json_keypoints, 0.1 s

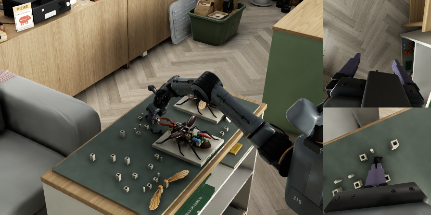R 140 -936 869, 10 -45 -89, -98 -21 0, 3. L 462 -37 707, 0 0 -100, 0 -100 0, 94. Base. Camera 1135 634 2110, -47 -70 -54, -84 55 2
{"right": {"points": [128.3, -881.6, 975.5, 151.2, -933.5, 869.1, 128.7, -938.4, 869.1]}, "left": {"points": [462.0, -37.1, 826.7, 462.0, -94.1, 706.7, 462.1, 19.9, 706.7]}, "base": [0.0, 0.0, 0.000]}

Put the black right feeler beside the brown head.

{"right": {"points": [127.9, -881.6, 978.5, 149.3, -933.9, 872.1, 129.6, -938.2, 872.2]}, "left": {"points": [461.8, -36.9, 826.7, 461.8, -93.8, 706.6, 461.8, 20.2, 706.7]}, "base": [0.0, -0.2, 0.000]}
